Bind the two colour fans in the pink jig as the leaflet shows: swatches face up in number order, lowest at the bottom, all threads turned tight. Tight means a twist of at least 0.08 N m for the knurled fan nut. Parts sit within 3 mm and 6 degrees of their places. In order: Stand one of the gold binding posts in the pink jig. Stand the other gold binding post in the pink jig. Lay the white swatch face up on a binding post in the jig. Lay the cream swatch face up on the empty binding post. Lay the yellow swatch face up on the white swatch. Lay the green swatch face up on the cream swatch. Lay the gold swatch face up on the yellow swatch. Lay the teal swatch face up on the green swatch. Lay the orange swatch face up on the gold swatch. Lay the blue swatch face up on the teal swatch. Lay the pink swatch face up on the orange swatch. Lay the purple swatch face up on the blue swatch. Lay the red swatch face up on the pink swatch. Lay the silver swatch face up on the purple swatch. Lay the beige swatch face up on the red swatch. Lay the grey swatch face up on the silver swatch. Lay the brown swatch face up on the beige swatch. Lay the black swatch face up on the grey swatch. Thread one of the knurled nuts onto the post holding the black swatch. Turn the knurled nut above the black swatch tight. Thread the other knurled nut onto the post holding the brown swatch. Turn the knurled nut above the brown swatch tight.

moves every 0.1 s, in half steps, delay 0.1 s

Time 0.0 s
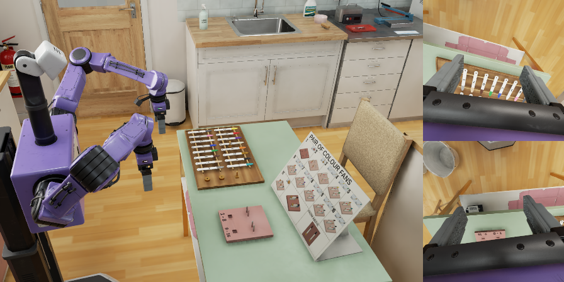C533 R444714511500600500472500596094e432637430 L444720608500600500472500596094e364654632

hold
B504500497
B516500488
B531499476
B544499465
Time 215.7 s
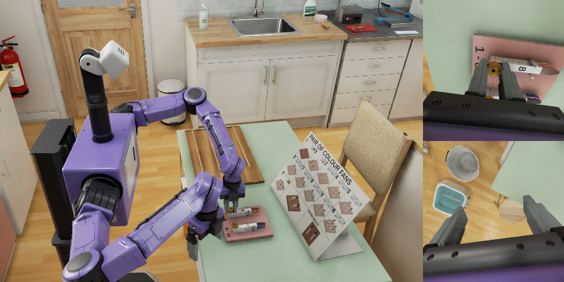C533 R497714438500600500565500576094e435675384 L520762524500600500600500504022e484679595

L500500500498624500500
L498500500498626500500e500536510
L498500500500626500500
L498500500500624500500e498534510
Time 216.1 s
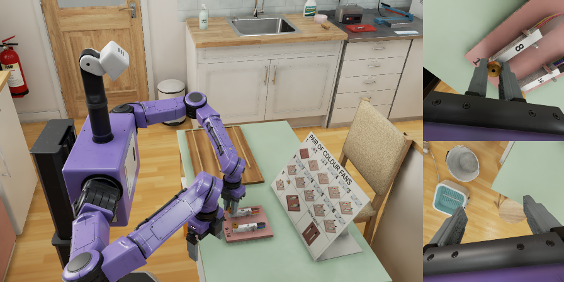C533 R497714438500600500565500576094e435675384 L520762524500600500565500424022e484688597

L500500500500624500500
L500500500500624500500e496534510
L498500500500626500500
L498500502500626500500e497538504
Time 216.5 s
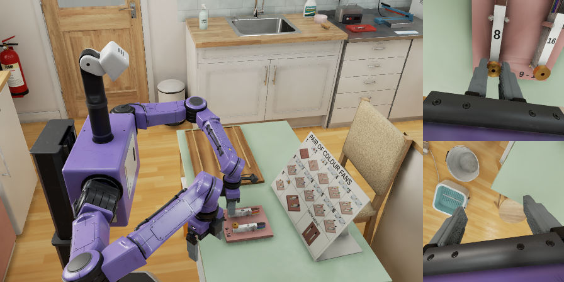C533 R497714438500600500565500576094e435675384 L520762524500600500491500400022e483693598

L500500502500626500500
L500502502500618502500
L500502502500584500500
L500500500500546500511e498516502
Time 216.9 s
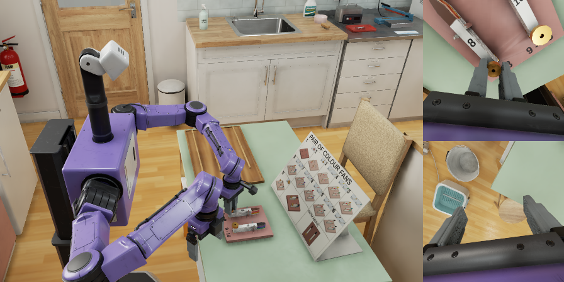C533 R497714438500600500565500576094e435675384 L520762524500600500431500428022e483697599

L500500500500518500500
hold
L498500500
hold
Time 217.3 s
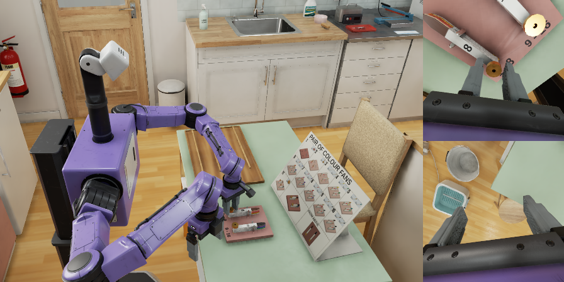C533 R497714438500600500565500576094e435675384 L520762524500600500422500438033e483699599

hold
hold
L500500500500456500500
L500500500500412500500e502478500
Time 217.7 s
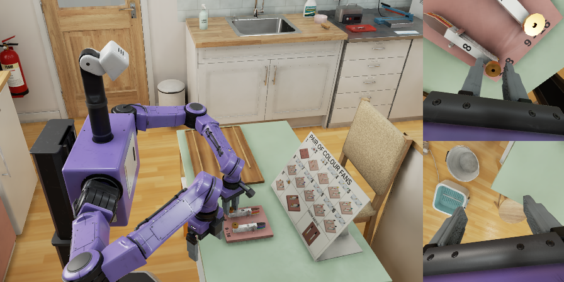C533 R497714438500600500565500576094e435675384 L519762524500600500426500432033e483699599

L500500500500384500500
L500500500500378500500e502472498
L500498502500378500500
L500498502500378500500e503472496
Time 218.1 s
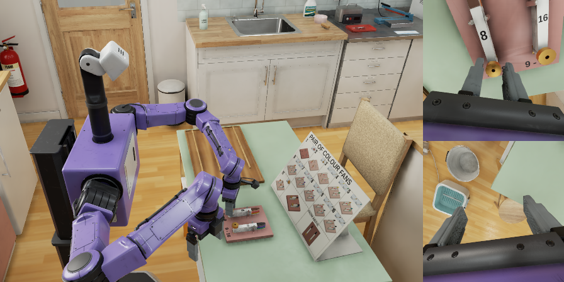C533 R497714438500600500565500576094e435675384 L519762524500600500483500401033e483695599

L500498500500378500500
L500500498500378500500e501470494
L500500500500378500500
L500500500500378500500e502472490
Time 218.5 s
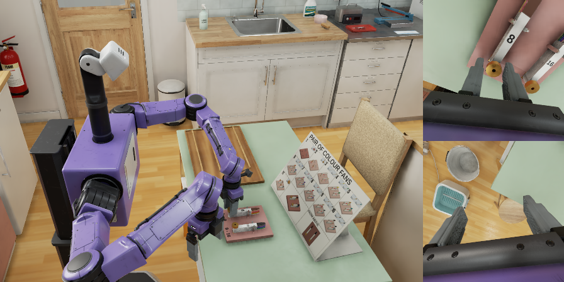C533 R497714438500600500565500576094e435675384 L519762524500600500558500418033e484689598

L500498500500378500500
L500500500500378502500e499472492
L500500500500378500500
L500500500500378500500e500472488
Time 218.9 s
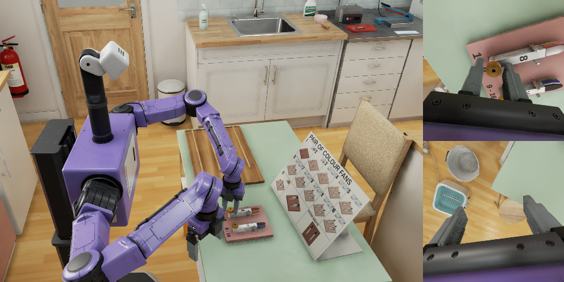C533 R497714438500600500565500576094e435675384 L520762524500600500599500483033e484683596

L500498500500380500500
L500500502500378500500
L500500502500378500500e497464483
L500500500500378500500
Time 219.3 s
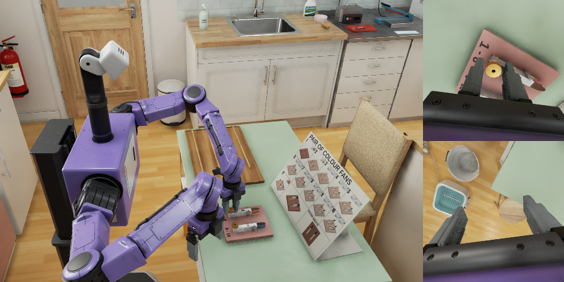C533 R497714438500600500565500576094e435675384 L520762524500600500576500565033e483675592

L500498500500378500500e495468481
L500498500500378500500
L500498500500378500500e494466479
L500498500500380500500
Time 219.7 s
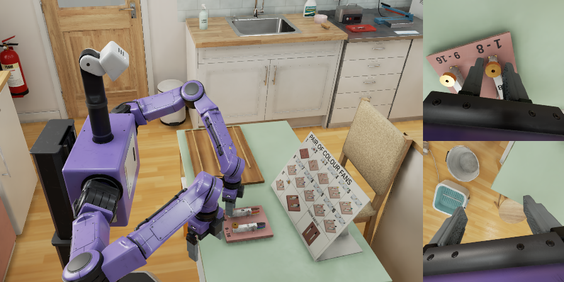C533 R497714438500600500565500576094e435675384 L520762524500600500517500598033e482670589

L500500500500380500500
L500500500498378500500e489462468
L500500500500378500500
L500500500500378500500e488466465
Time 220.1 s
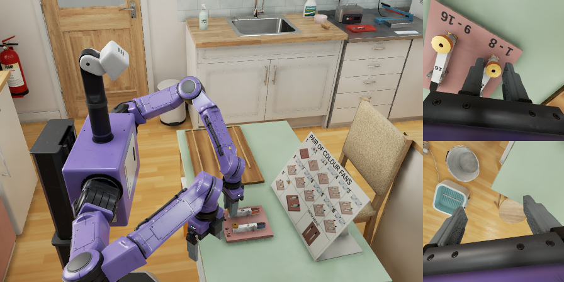C533 R497714438500600500565500576094e435675384 L520762524500600500435500576033e480661582

L500498502500378500500
L500498502500384500500e486470463
L500500500500418500500
L500500500500456500500
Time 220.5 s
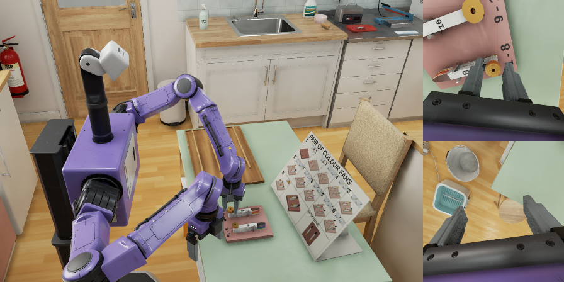C533 R497714438500600500565500576094e435675384 L520762524500600500401500516033e478655575

L500500500500484500500
hold
hold
L500500500500502500485
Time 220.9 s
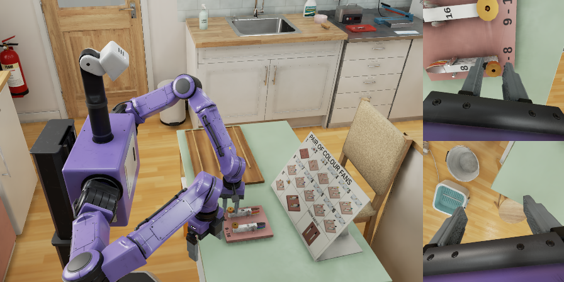C533 R497714438500600500565500576094e435675384 L520762524500600500400500508033e477655574

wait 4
L500500500500500500495
hold
hold
L500500500500546500500e507512519
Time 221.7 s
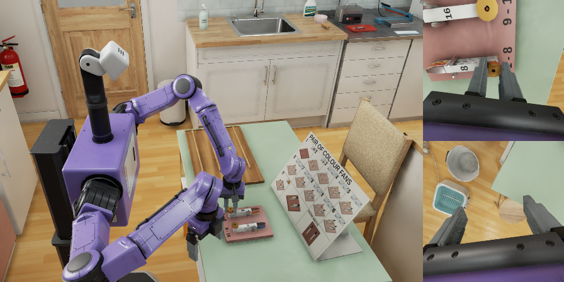C533 R497714438500600500565500576094e435675384 L520762524500600500400500509023e477655575

L498500500500592500500
L500500500500624500500e516536547
L500500500498630500500
L500500500498630500500e514542547
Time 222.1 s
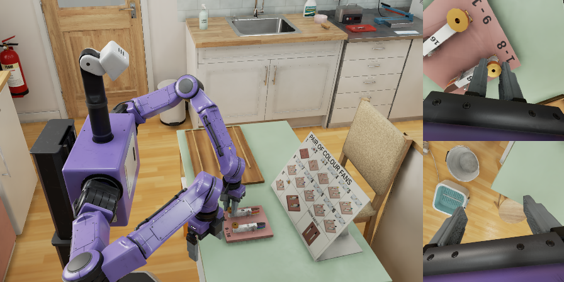C533 R497714438500600500565500576094e435675384 L520762524500600501421500561023e479658579

L498500500500630500500
L498500500500630500500e512544537
L500500500500630502500
L500500500500630502500e509546532
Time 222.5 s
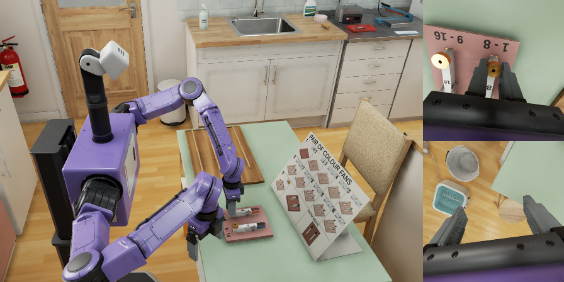C533 R497714438500600500565500576094e435675384 L520762524500600500503500600023e482668588

L498500500500630500500
L498500500500630500500e506544525
L498500500500630500500
L500500502500630502500e505544519
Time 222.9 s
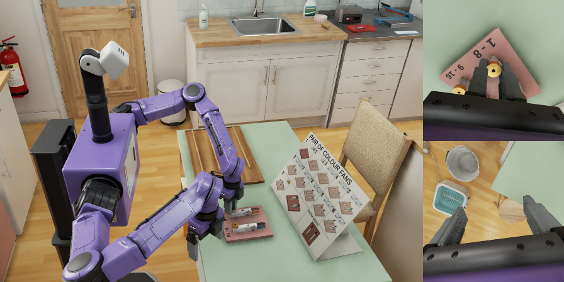C533 R497714438500600500565500576094e435675384 L520762524500600500576500565023e483675593

L498500502500630500500
L498500502500630500500e501538518
L498500500500630500500
L500500500500630500500e503540509
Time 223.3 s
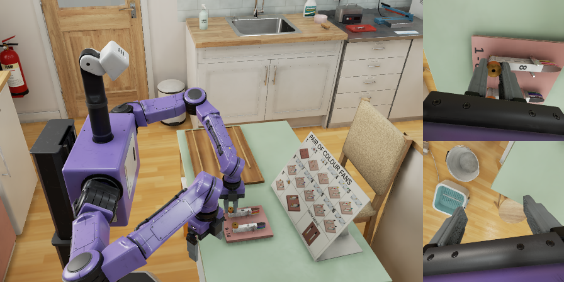C533 R497714438500600500565500576094e435675384 L520762524500600500600500498023e484680595

L500500500500630500500
L500500502500630500500e501540508
L498500502500630500500
L500500502500630500500e497536508
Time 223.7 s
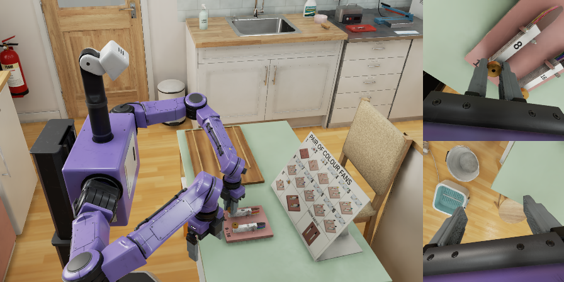C533 R497714438500600500565500576094e435675384 L520762524500600500565500424023e484687597

L500500500500630500500
L500500500500630500500e497534506
L500500502500630500500
L500500502500630500500e498534502
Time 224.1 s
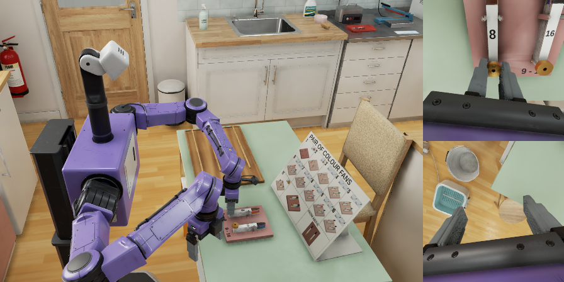C533 R497714438500600500565500576094e435675384 L520762524500600500478500403023e483695599

L500500502500624500500
L500500500500592500500
L500500500500554500510
hold
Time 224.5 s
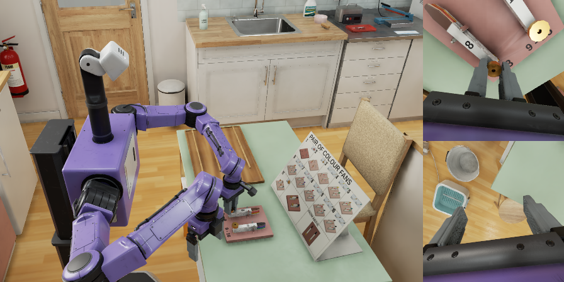C533 R497714438500600500565500576094e435675384 L520762524500600500427500432025e483698599

hold
hold
L498500500500500500500
hold
hold
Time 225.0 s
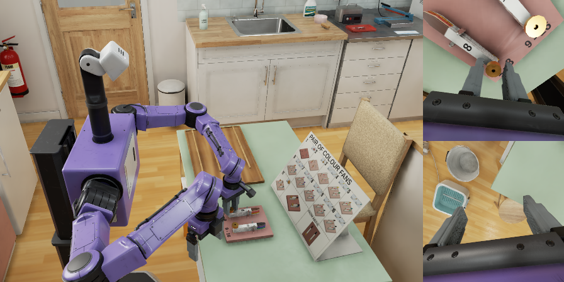C533 R497714438500600500565500576094e435675384 L519762524500600500423500436033e483698599

hold
L500500502500456500500e500500500
L500500502500414500500
L500500500500384500500
L500500500500378500500e502472498
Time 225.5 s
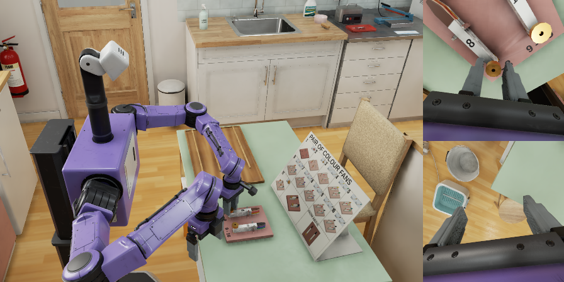C533 R497714438500600500565500576094e435675384 L519762524500600500449500414033e483696599

L500500500500378500500
L500500500500378500500e503474496
L500498500500378500500
L500498500500378500500e504474490
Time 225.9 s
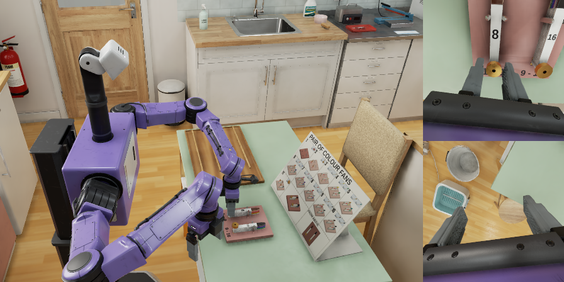C533 R497714438500600500565500576094e435675383 L520762524500600500515500401033e483692598

L500498500500378500500
L500500500500378500500e501474492
L500500500500378500500
L500500500500378502500
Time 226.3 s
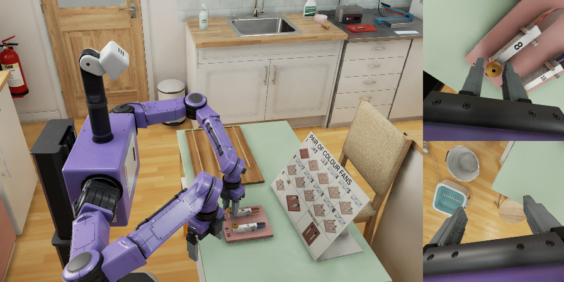C533 R497714438500600500565500576094e435675384 L520762524500600500586499448033e484685597

L500500500500378502500e500466488
L500498500500378500500
L498500500500378500500e498468487
L500498500500378500500
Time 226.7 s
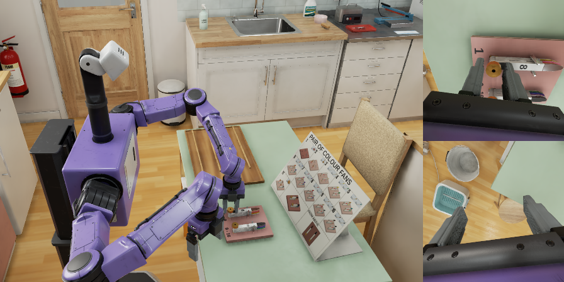C533 R497714438500600500565500576094e435675384 L520762524500600500597500524033e483678594

L500500500500378502500e499472484
L500498500500380500500
L500500500500380500500e495464481
L500500500500378500500e494462479
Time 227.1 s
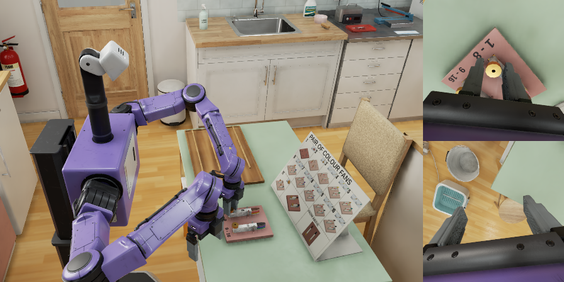C533 R497714438500600500565500576094e435675384 L520762524500600500552500585033e483672591

L500498502500378500500
L500498500500378500500e492464474
L500498500500378500500
L500500500500378500500e491466470
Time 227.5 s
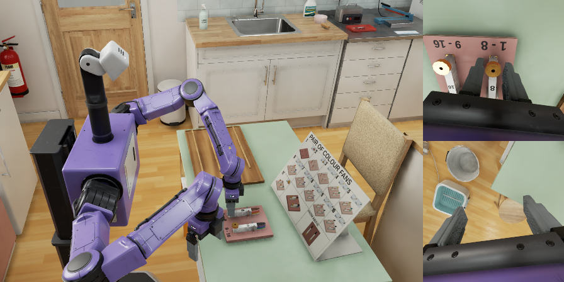C533 R497714438500600500565500576094e435675384 L520762524500600500477500597033e481665586

L500500500500378500500
L500500500500378500500e488466465
L500498500500378500500
L500498502500386500500
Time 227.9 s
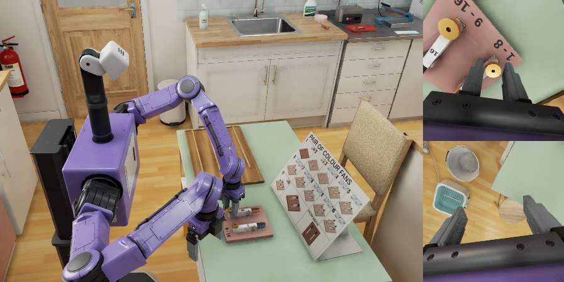C533 R497714438500600500565500576094e435675384 L520762524500600500420500560033e480660581

L500498502500418500500
L500500500500456500500
L500500500500484500500
hold
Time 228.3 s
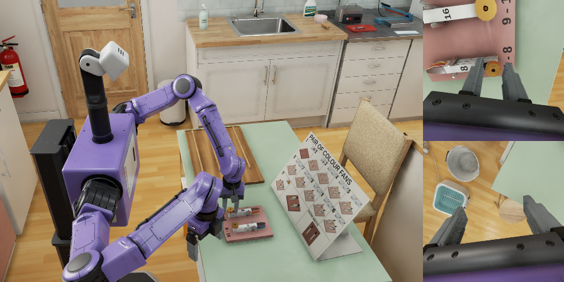C533 R497714438500600500565500576094e435675384 L520762524500600500400500509033e477655574

hold
L498500500500500500485
hold
hold
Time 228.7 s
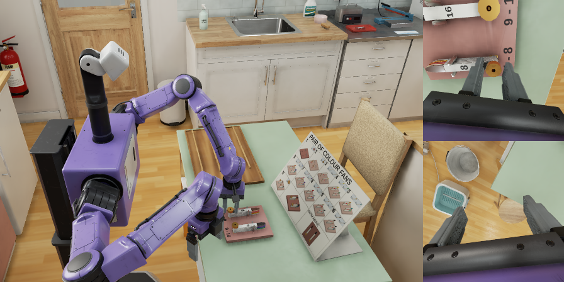C533 R497714438500600500565500576094e435675384 L520762524500600500400500506025e477655574

hold
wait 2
L500500500500548500500
L500500500500594500500
L500500500500624500500e516534547
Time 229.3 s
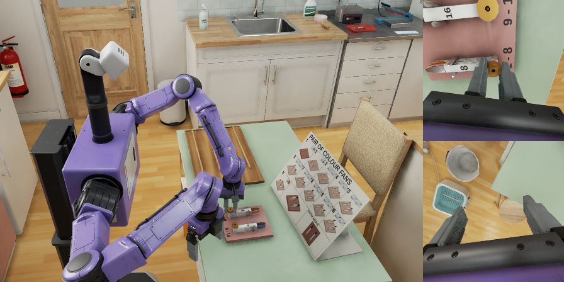C533 R497714438500600500565500576094e435675384 L520762524500600500401500514023e477655575

L500500502500628502500
L500500502500630502500e516544547
L500500500500630502500
L500500500500630500500e512542539
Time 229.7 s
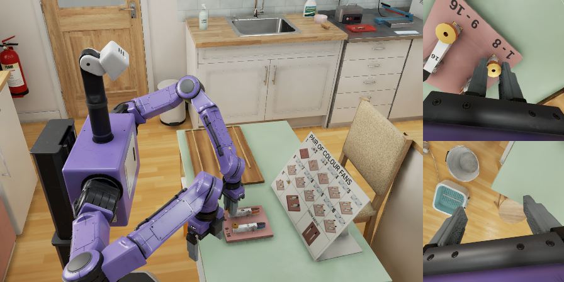C533 R497714438500600500565500576094e435675384 L520762524500600500451500587023e481664585

L500500500500630500500
L500500500498630500500e508544534
L500500500500630500500
L498500500500630500500e505544527
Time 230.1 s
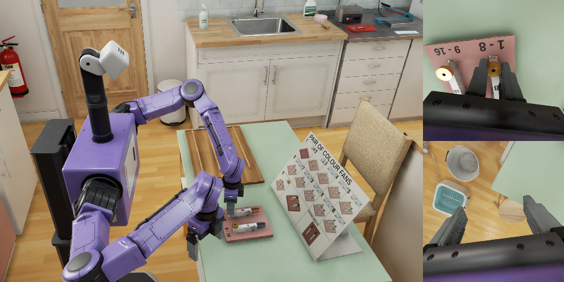C533 R497714438500600500565500576094e435675384 L520762524500600500531500595023e483671590

L498500500500630500500
L500500500500630500500e504542521
L500502500500630500500
L500500500500630500500e504542515
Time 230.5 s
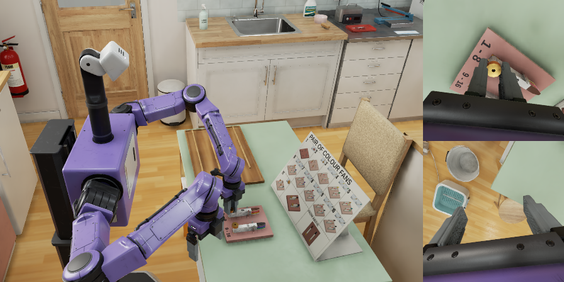C533 R497714438500600500565500576094e435675384 L520762524500600500587500550023e483677593

L498500500500630500500
L498500502500630500500e499536516
L500500502500630500500
L500500502500632500500e501536508
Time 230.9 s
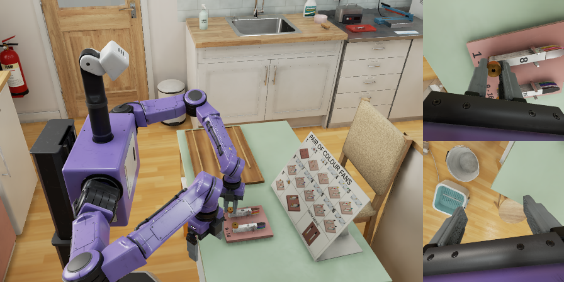C533 R497714438500600500565500576094e435675384 L520762524500600500595500469023e484683596

L500500500502632500500e501540506
L500500500500630500500
L500502502500630500500e499532504
L500502502500630500500e497532508
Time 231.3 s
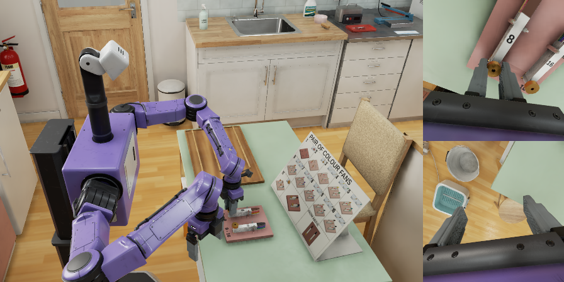C533 R497714438500600500565500576094e435675383 L520762524500600500531500405023e483691598

L500500502500630500500
L500500500500630500500e498532502
L500500500500624500500
L500500500500592500500
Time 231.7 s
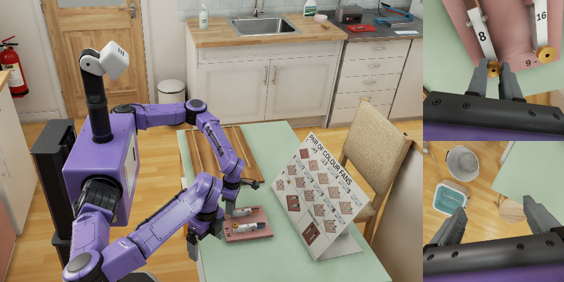C533 R497714438500600500565500576094e435675384 L520762524500600500460500409023e483696599

L500500502500552500510
L500500502500522500500e497512504
hold
hold
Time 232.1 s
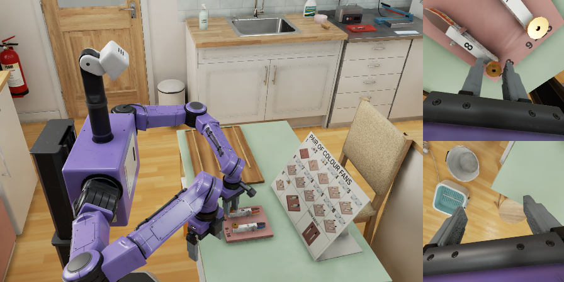C533 R497714438500600500565500576094e435675384 L520762524500600500425500434033e483698599

hold
hold
L498500498500456500500
L498500498500412500500e502480498
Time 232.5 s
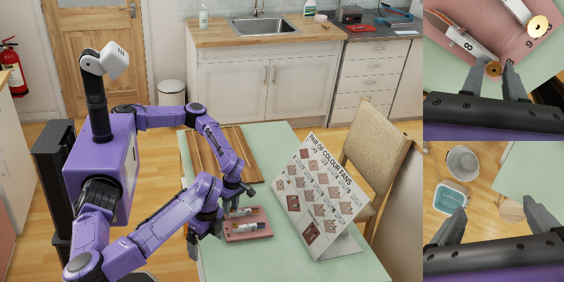C533 R497714438500600500565500576094e435675384 L520762524500600500425500434033e483699599

L500500500500384500500
L500500500500378500500e502470498
L500500500500378500500
L500500500500378500500e503472494
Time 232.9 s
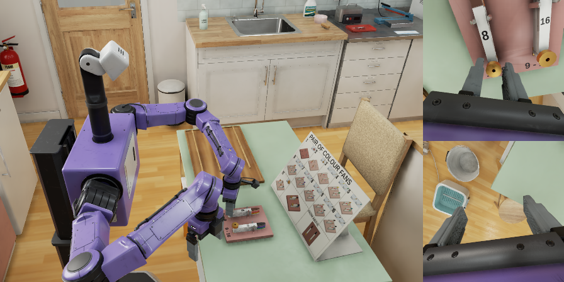C533 R497714438500600500565500576094e435675384 L520762524500600500497500400033e483693598

L500498500500378500500
L500498502500378500500e501472496
L500498500500378500500
L500500500500378500500e502472490
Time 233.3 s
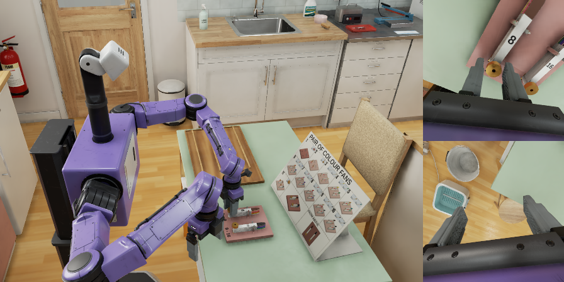C533 R497714438500600500565500576094e435675384 L519762524500600500568500427033e484687597

L500500500500378500500
L500500500500378502500e499472492
L500500500500378502500
L500500500500378500500e498466487
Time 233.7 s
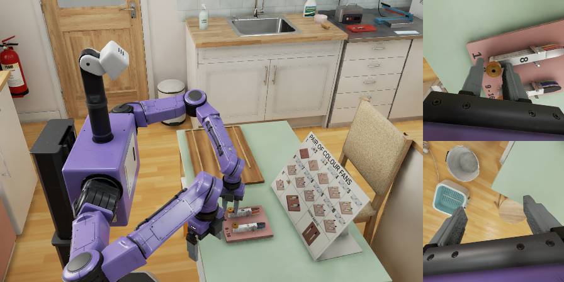C533 R497714438500600500565500576094e435675384 L520762524500600500600500497033e484682595

L500498500500378500500
L498498500500378500500e498468486
L500498500500378500500
L500500502500378500500e497468483
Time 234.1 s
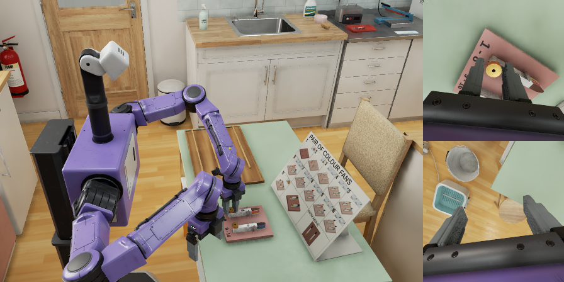C533 R497714438500600500565500576094e435675384 L519762524500600500573500568033e483675592

L500500502500378500500
L500500500500378502500e494466479
L500500500500380500500
L500500500500380500500e493464472
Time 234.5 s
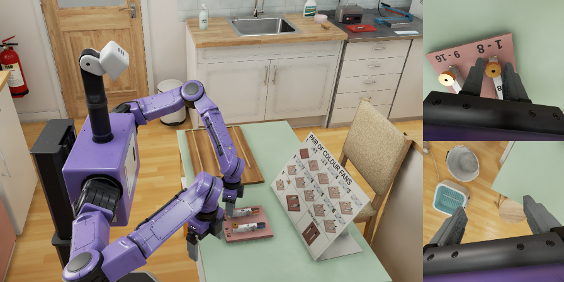C533 R497714438500600500565500576094e435675384 L520762524500600500504500600033e482668588

L500498500500378500500
L500498500500378500500e491464470
L500498500500378500500
L500500500500378500500e488466465
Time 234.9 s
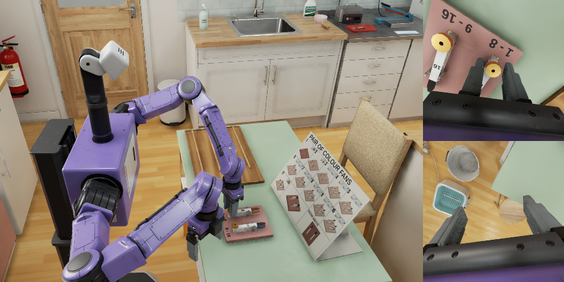C533 R497714438500600500565500576094e435675384 L519762524500600500432500574033e480661582

L500500502500378500500
L500500500500384500500
L500500500500418500500
L500500500500456500500
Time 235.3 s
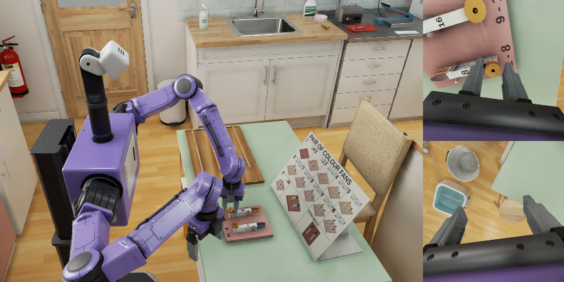C533 R497714438500600500565500576094e435675384 L520762524500600500401500517033e478656576

L500498500500484500500
L500500502
hold
L500500500500502500485
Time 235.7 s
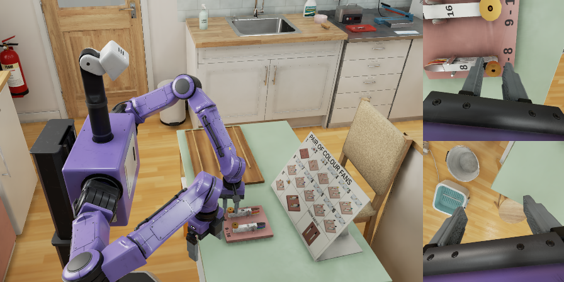C533 R497714438500600500565500576094e435675384 L520762524500600500400500504033e477654573

hold
hold
hold
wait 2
L500500500500546500500
